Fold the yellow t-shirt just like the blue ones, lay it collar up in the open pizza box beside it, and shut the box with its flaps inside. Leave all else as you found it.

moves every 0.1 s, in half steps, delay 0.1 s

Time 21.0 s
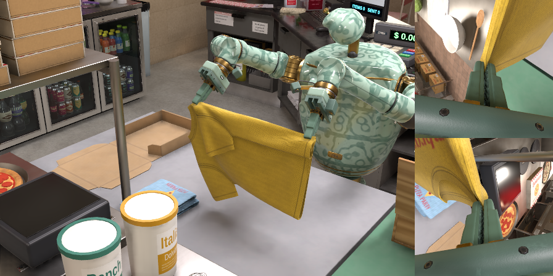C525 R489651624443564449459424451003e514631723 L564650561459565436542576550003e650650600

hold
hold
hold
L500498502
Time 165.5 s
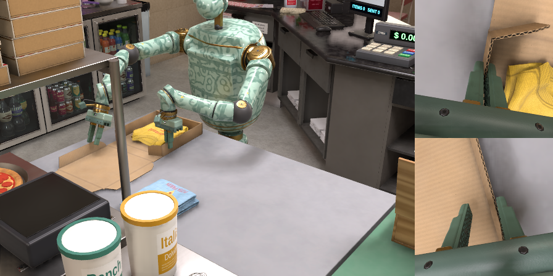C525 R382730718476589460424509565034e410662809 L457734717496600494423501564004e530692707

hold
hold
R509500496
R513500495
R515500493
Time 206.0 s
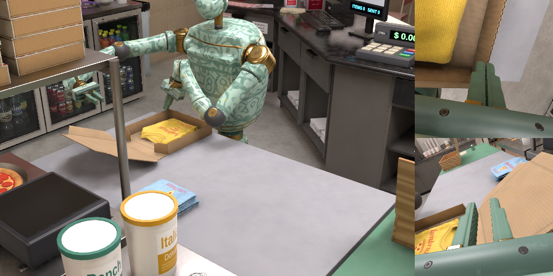C525 R388692740566510426425512435018e396666835 L449723797460591511430462560000e506710739

R490508494505510495500 L506454474502498508500
R488510490508514492503 L510436461502496510504
R487512489510518490500 L515432447503496512500e511466448
R485514487510518490500 L517436439501498514505e526468441
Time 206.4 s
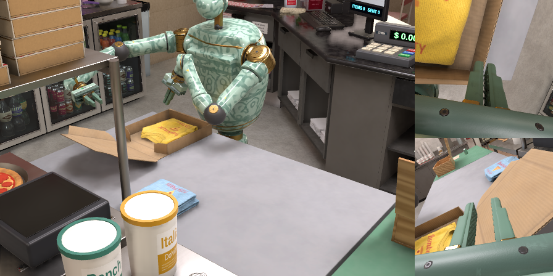C525 R385694738559511420420520443021e395666837 L451711789454588511431456558004e507703730

R485514487510518490500 L522446432500500516500
R485512487510518490500 L524454425496504517500
R488510490508516490500 L528464422492508518500e564508455
R488510490508516490503 L529468420489512517505e572520465
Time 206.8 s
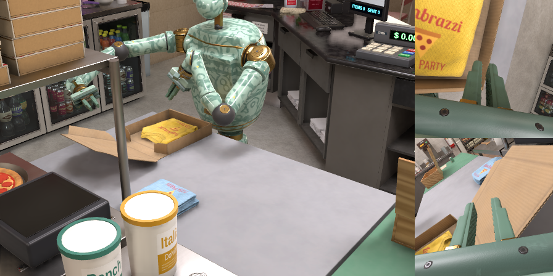C525 R382697735550512414416530455021e394667839 L456701773443581510439449561008e518700719

R488510490508514490500 L531474417487514517500e578528474
R488508492508514492503 L531478417484518518500e582532484
R490510492506514492500 L531480417482520518500e583538494
R488508492506514492500 L528480416482520520505e581542506
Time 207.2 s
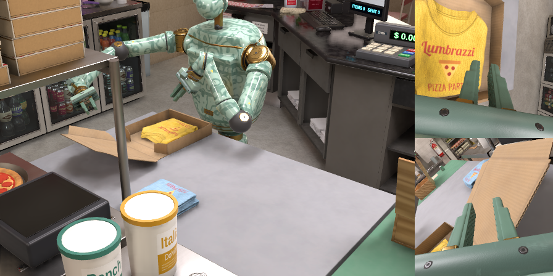C525 R380700733542515410414539466025e394667840 L463695756433574510455450574013e535707715

R488510490508512492500 L524482417482522522500e576548518
R488508490508512492500 L521484418483522524500e564548529
R488510490506514492500 L513486419483522524500e548546539
R488510492506514492503 L507486423483522526504e530544542
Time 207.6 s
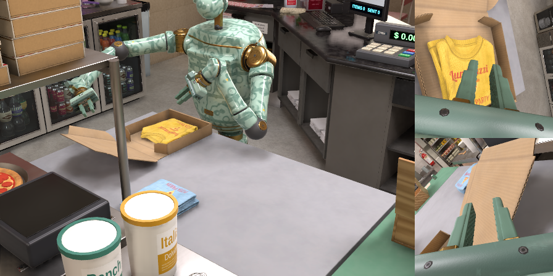C525 R377702731534518408414545477025e394667840 L467691738423563513476454585018e549717720

R488510492508514492500 L500488428486522528500e512540546
R490510490508514492503 L497492431488522529500e496536544
R490508490506514492500 L494492436490522529500e484528540
R488510492506514492500 L493492440490520531504
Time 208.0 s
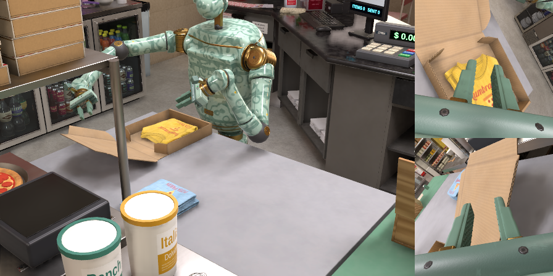C525 R374704729526521406415552489029e394666839 L467689723415547522501460592022e549724729

R488508492506512492500 L494490444490520531500
R490508492506510492500 L495492448492520530500
R490508492506512492500 L493492450495520532500
R492508494506512492503 L491492453495520532504e464498504
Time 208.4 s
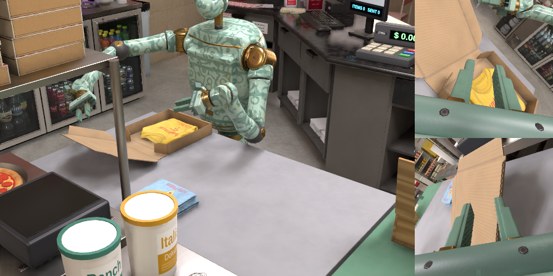C525 R372706727519525405418557499029e395666838 L466687711410528533523467592026e544725732

R492506494507510494500 L492492455492520530500e462490496
R492506494505510495500 L492492457492520530500
R492504494505510495500 L492494457495520532500
R492506494507510494504 L491496459497522531503
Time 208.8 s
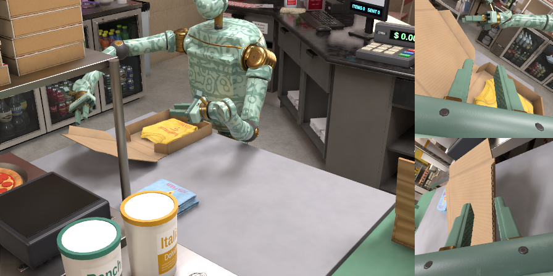C525 R370708726513528405421561507029e395665837 L464686701412510546544479588030e537722730

R490506494505510495500 L491496461497522531500
R490506494505508495500 L491496461494520530500
R493506495505508495500 L492496465496518528500
R495504495503508495500 L494496473497514523500
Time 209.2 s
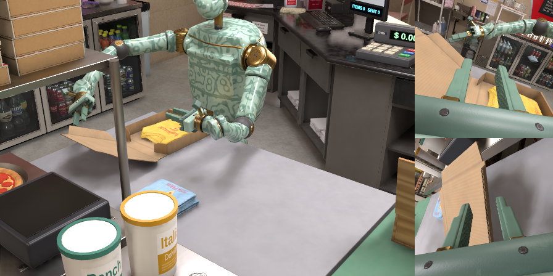C525 R368710724508532406424563515033e395664835 L462685693420492560561494579033e532714723

L496498480498510517500
R500500500502502498500 L495498489498506511500
R500500500
hold
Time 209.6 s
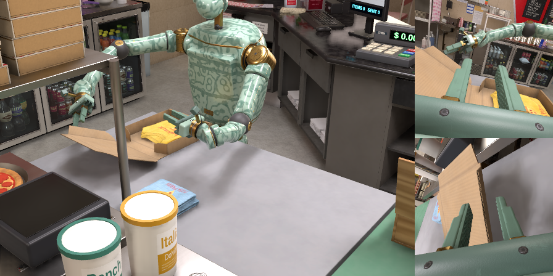C525 R368710724506533406426565518033e396664835 L461685690425486564565501576033e530710719

hold
hold
R502498498
R500500492500500500496
R502504483 L502500500
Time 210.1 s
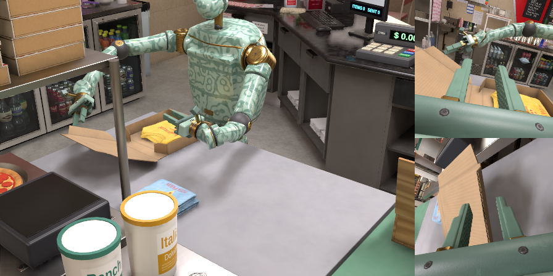C525 R368710723506533406426565518032e396664834 L461685690425486564565500576033e530710720

R503508477500500500496
R503508475500500500496
R505506474500500500496
R503506477500502502496
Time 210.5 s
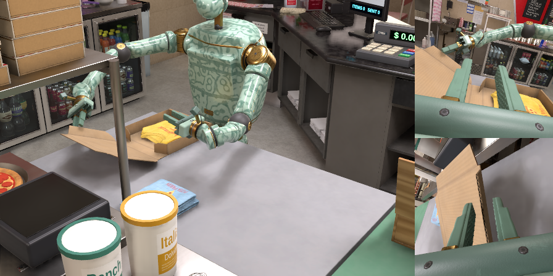C525 R368712717507533406426565518024e399666827 L461685690425486564565500576033e530710719

R501506479500502502496
R503504485500500500497
R502502491
hold
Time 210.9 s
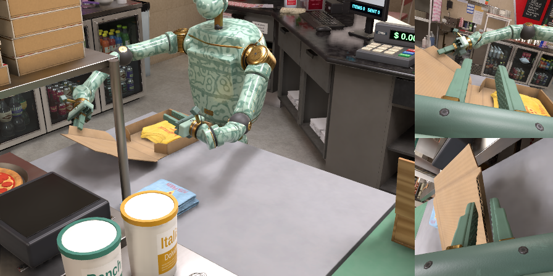C525 R369714714506533406426565518018e401668823 L461685690425486564565500576033e530710719

R500498500
hold
R502498500
R502498500500500500492
hold
R500498502500500500496
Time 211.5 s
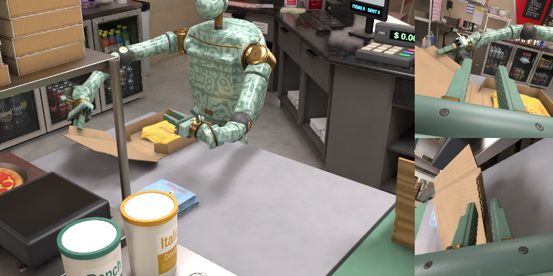C525 R369714714506533406426565518010e401668823 L461685690425486564565500576033e530710719

hold
R500498502500500500497
hold
hold
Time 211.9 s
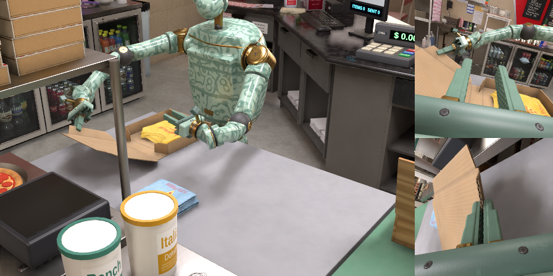C525 R369713714506533406426565518002e401668823 L461685690425486564565500576033e530710719

hold
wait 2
R503494503495498505500
R508486508492498508500
R514474515485498514500
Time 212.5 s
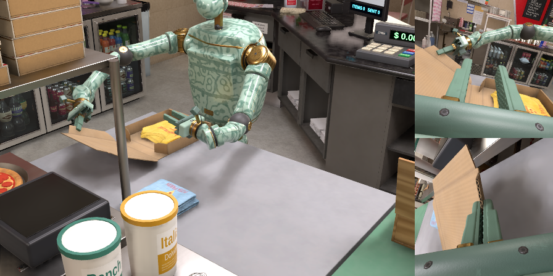C525 R369713714506532405426565517002e400668825 L461685690425486564565500576033e530710719

R519464522479496517500
R525458527473496518500
R527456529474494520500
R529458530474494520500
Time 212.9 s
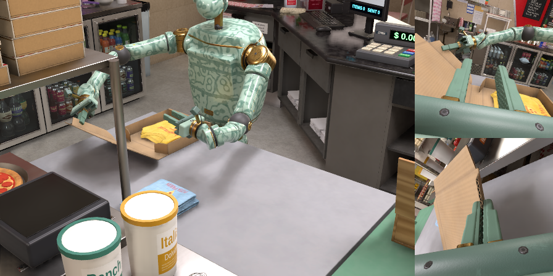C525 R373705719504518402419558507002e395673838 L461685690425486564565500576033e530710719

R532458534472494521500
R533460536472494521500
R533464536474494520500
R533468538474494520500
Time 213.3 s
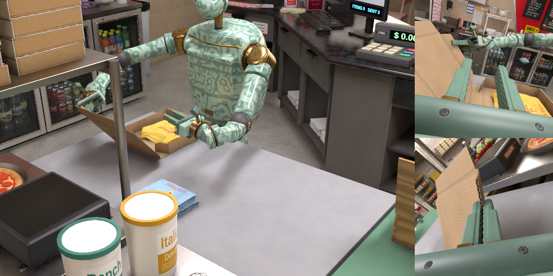C525 R379696725505499400411546495002e395683850 L461685690425486564565500576033e530710719

R535470539474494520500
R535474539474494520500
R538478541476494522500
R538482541476492522500
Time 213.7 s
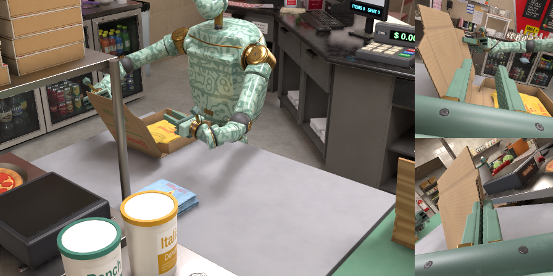C525 R386690733509482402406531485002e398692858 L461685690425486564565500576033e530710719

R538486541476492522500
R540490540476492522500
R540492542476492522500
R535496539480492521500
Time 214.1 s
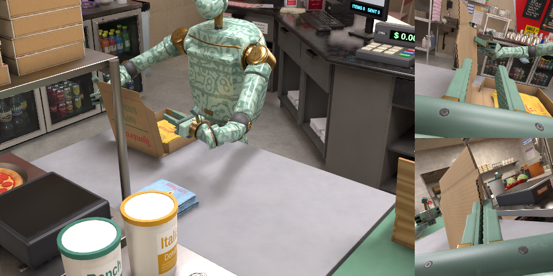C525 R393687742516466408403514478002e402699864 L461685690425486564565500576033e530710719

R532500532484492518500
R523502521489494515500
R515502513494496510500
R508502506499498506500
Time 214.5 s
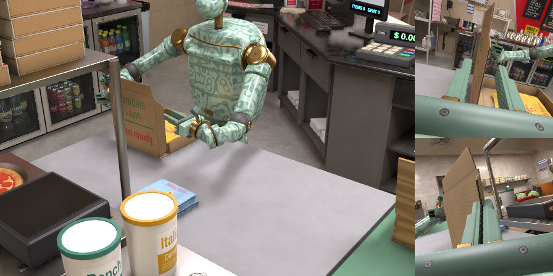C525 R398687748523456413404501473002e403702866 L461685690425486564565500576033e530710719

hold
hold
L499500506
L499502513500500500497
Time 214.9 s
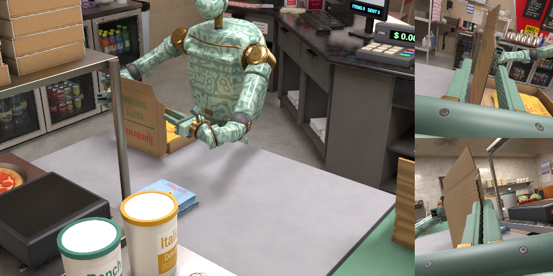C525 R399687749524456414404500473002e403702866 L461685690425486564565500576033e530710720

R502500502 L497502521500498500500
L494502528498496500496
L487500532e484522530
Re492488502 L480500531500500502496
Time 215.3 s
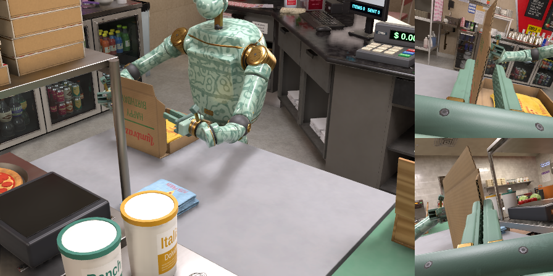C525 R399687749524456414404500473002e403702866 L459685696423487563563501577026e529715725

L476498530
L475494526500500500497
L476494522
L477494517
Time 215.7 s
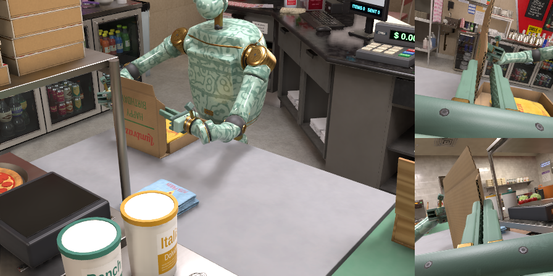C525 R399687749524456414404500473002e403701866 L454685701423486563563501577019e525716729

L484494510
L491496506
L497498503
hold
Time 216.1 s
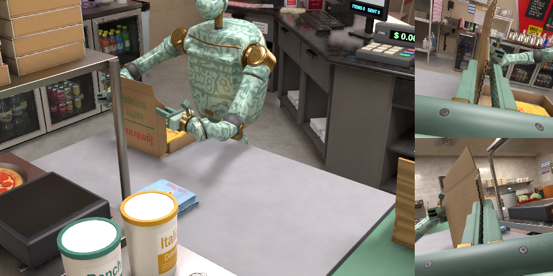C525 R399687749524456414404500473002e403701866 L451684703423486563563501577019e523716730

hold
L502500502500500500492
hold
hold
L500498500500500500496
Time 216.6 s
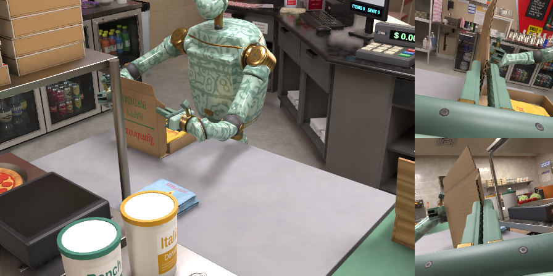C525 R399687749524456414404500473002e403701866 L451684703423486563563501577011e523716730

hold
L500498500500500500497
hold
hold
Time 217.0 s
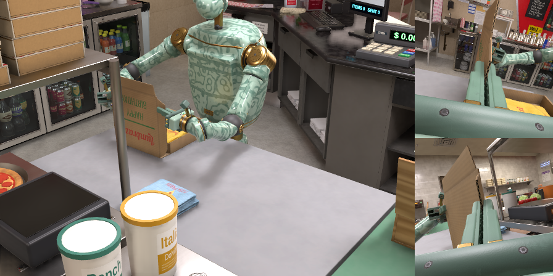C525 R399687749524456413404500473002e403701866 L451684703423486563563501577002e523716730

hold
hold
R505500503499496506500 L505500505498500502500
R508502508498492509500 L508500510495500505500
R512502516494486512500 L512500516492500508500
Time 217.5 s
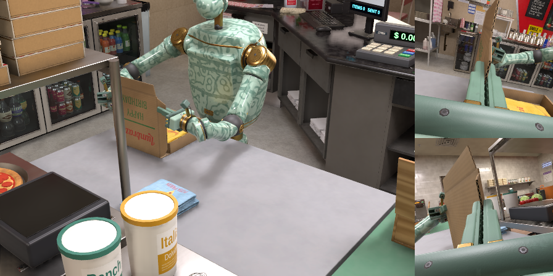C525 R399687750527455415404498470002e403700866 L452684704423486563563503578002e523717731

R515504519491480514500 L515502521488500511500
R515506521489478517500 L518504525485500514500
R515506521490478519500 L518504525485502514500
R513506520490476519500 L516506525485502514500e500512518
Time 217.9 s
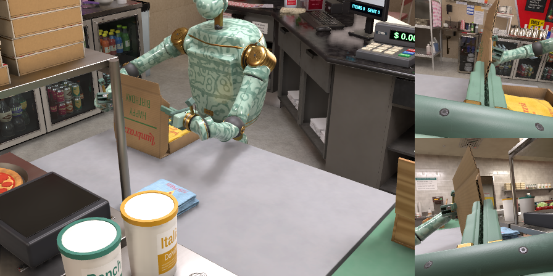C525 R402688754544451425411486457002e402699862 L455685708424486564562516577002e525720734

R510508518490476521500 L515506523485502514500e498512519
R510510518488478521500 L513510522485502514500
R510510516490478521500 L513510522485502514500
R510510516490478521500 L511510520485502514500
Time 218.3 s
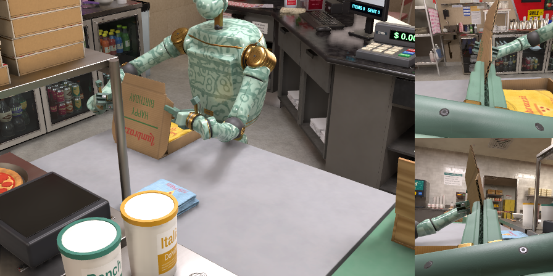C525 R404690758561451438422471445002e401698855 L458687713426487566560531574002e525723738

R510510516491478523500 L511512520485500514500
R509512514491480523500 L511514520485500514500
R510514516491480523500 L511516522485502514500
R513520520485488524500 L514522526481502515500
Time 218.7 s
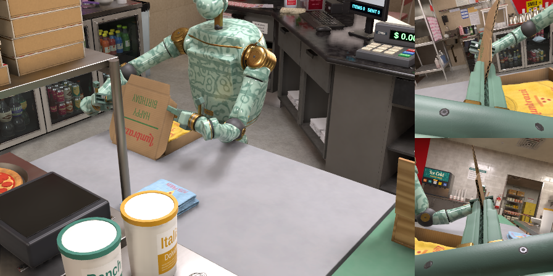C525 R406693762577457452436456437002e401696847 L461690717427488567556545569002e526726742

R515524523481496523500 L517526529479502517500
R518526525480500521500 L519528529479500517500e521518522
R500498502500500500500 L500498502500500500500
R494490491 L502496500
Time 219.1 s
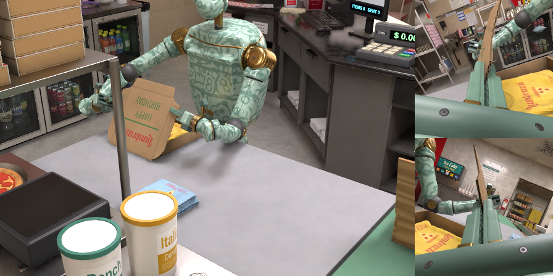C525 R408696765581459457441445440002e401696846 L462693720428489568553555565002e527727744

hold
L502500500
R502500502
hold
Le518502490
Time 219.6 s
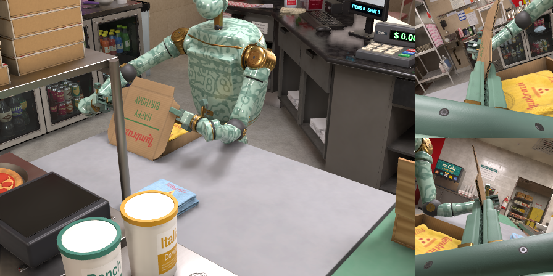C525 R407695764580459457440447439002e401696846 L462692720428489568553554565002e527727744

Le546506475
Le565504463
Le574498455
Le577490452
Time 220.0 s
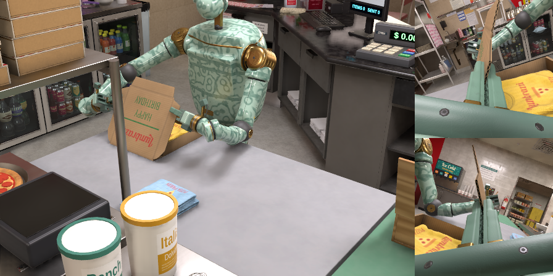C525 R407695764580459457441447439002e401696846 L462692720428488569553554565002e539728737

Le578482448
L502500498e576472446
Le572464445
Le567456444
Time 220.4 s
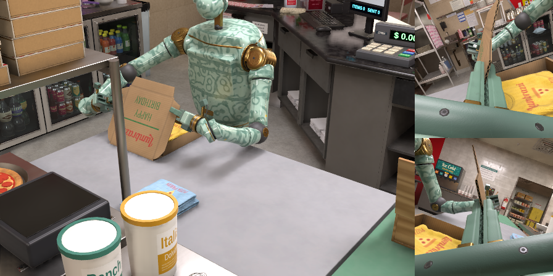C525 R407695764580459457440447439002e401696846 L462692720429487569553554565002e554722726

Le562448445
Le554442447
L502500498e542450458
Le523470476
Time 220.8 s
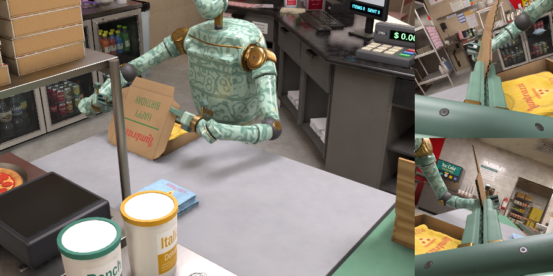C525 R407695764580459457440447439002e401696846 L462692720429487569553554565002e564712716

L502500498
hold
hold
L502502498
R500502502e505494493 Le505492503
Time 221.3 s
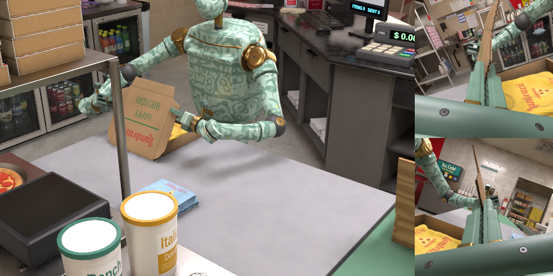C525 R407695764580459457440447439002e401696846 L462692720429487569553554565002e565711715

Re511486485 Le504486507
Re516478478 Le502478510
Re521474473 Le503474512
Re523470466 L502502498e501472514
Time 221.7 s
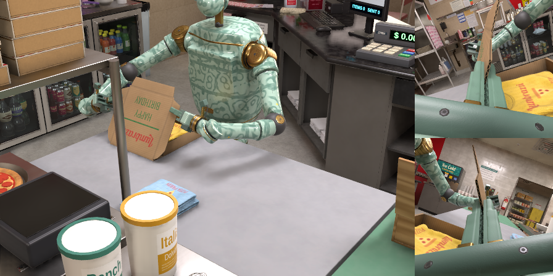C525 R407695764580459457440447440002e404692842 L462692720429487569553554565002e565707717

R500500502e526470461 Le499474515
R500498502e526472461 L502502498e501474512
Re523476464 L502500500e502478508
R500498502e515484474 Le505486505
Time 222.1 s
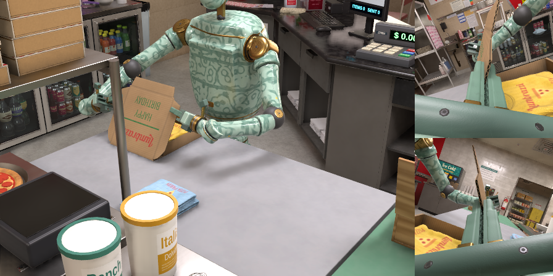C525 R407695764580459457440447440002e410686834 L462692720429487569553554565002e563702720

hold
hold
R499504504497500507500 L502508500493496497500
R502508508494500512500 L505514503490496500500e508510508
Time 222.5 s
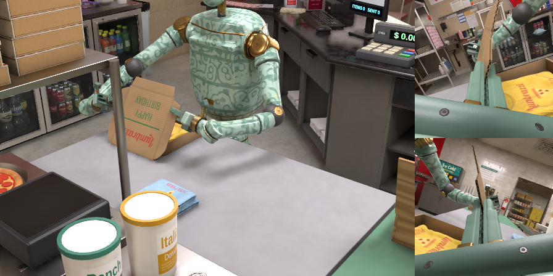C525 R408696764580459457441447440002e411685832 L462692720429487569553554565002e564702720

R507510511492500512500 L510516508488496503500e508516517
R507512513492500512500 L513516511488498503500e510516518
R510514516490500512500 L513516513487498505500e512516518
R510516516490500510500 L514518515487498505500e510516518
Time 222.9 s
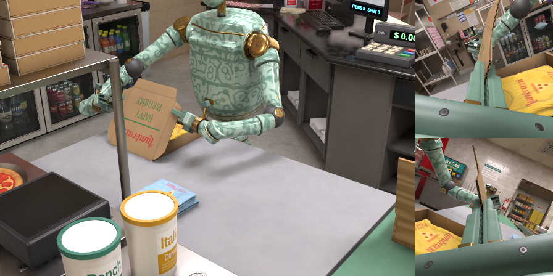C525 R409698766583462460445440443002e410686833 L464695722428489569550561562002e565705724

R510516516490500510500 L514518515489498505500e511516520
R510514516490500512500 L515518513489500505500e509516521
R510516516490500512500 L515520513487500505500
R509516514490502510500 L513520513487498507500
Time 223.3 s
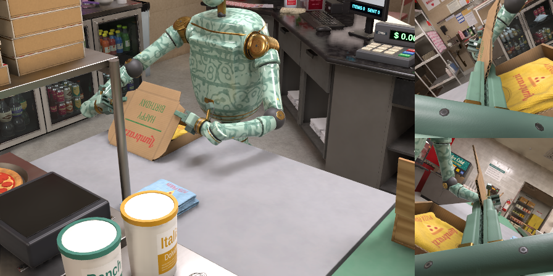C525 R412701770586465463449432448002e410687836 L467699726429490570546569556002e566709729

R509518514488502511500 L513522513489498507500
R507518515488500511500 L513522513489500505500
R507518513490500510500 L513520511489500505500
R509518514490500510500 L513522513487500505500
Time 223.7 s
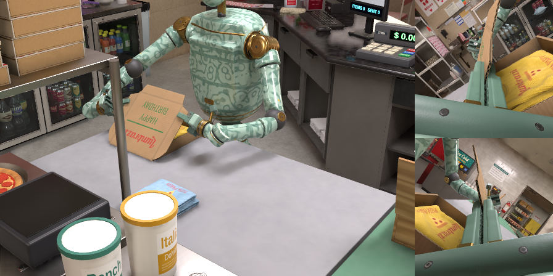C525 R414704772588467465453425453002e410688837 L469702728429491570541575551002e568711732

R513522520489500513500 L516524517485502505500
R515524521487500515500 L518526516481504506500
R515526523487498517500 L518530518481504506500
R516530525488496519500 L519534520481506506500
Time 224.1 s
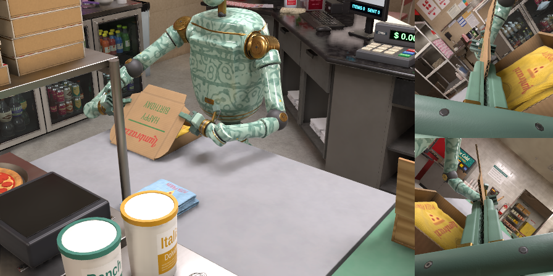C525 R416705774588467466455420460003e409688841 L471702731428490569535581548004e570713735

R516532525488496519500 L519536520480506504500
R497500497502500500500 L497500497502500498500
L498502498500500500500
L498502498495500503500
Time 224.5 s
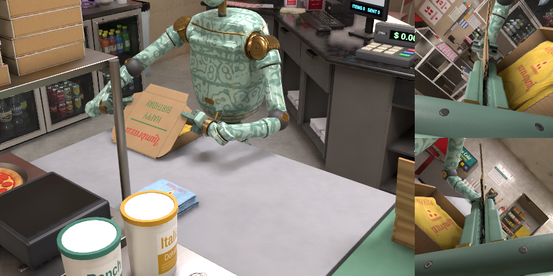C525 R416704775588467466455420461003e409689843 L472702732427489568533581548004e571714736

hold
hold
R500502500
hold
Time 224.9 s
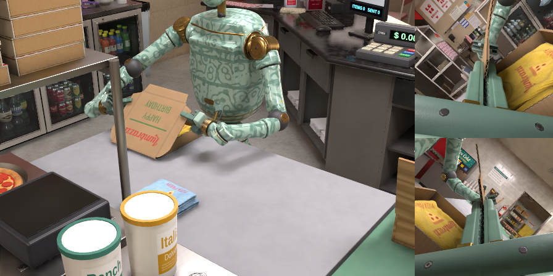C525 R416705775588467467455420461003e409689842 L472702732427489568531583547004e571714736

hold
R500500500497502507504 L501500504492508502504
R500500502498500511500 L503500503490512500500
R502500502496500511500 L505500505490510502500
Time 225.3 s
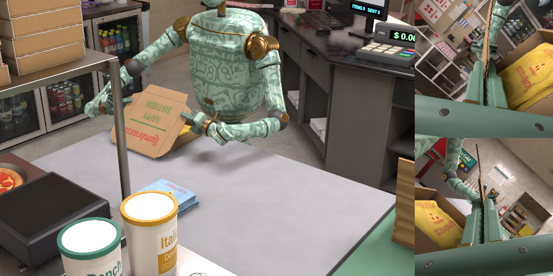C525 R416705775589469467457419461003e408688843 L472702732429492570534583544004e570712734

R503498503494502510500 L506498507493506506500
R505496505492502508504 L508496508492504508500
R505496505492502508500 L508496510492504508500
R505498505492502510500 L508498508491504506504
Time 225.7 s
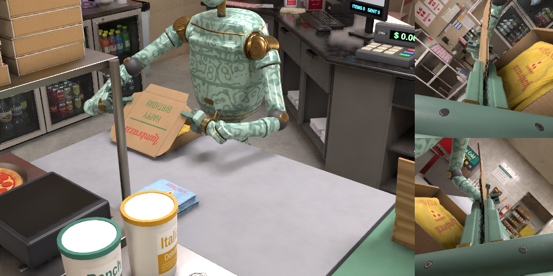C525 R417704776590472468461416463004e407688845 L472702733430493571533586540004e571712734

R506500507492502510500 L506500509491504506500
R506502507492500508504 L507502511492502508500
R506502507490500508500 L508502510492502508500
R506502507490500510504 L508502508492502508504
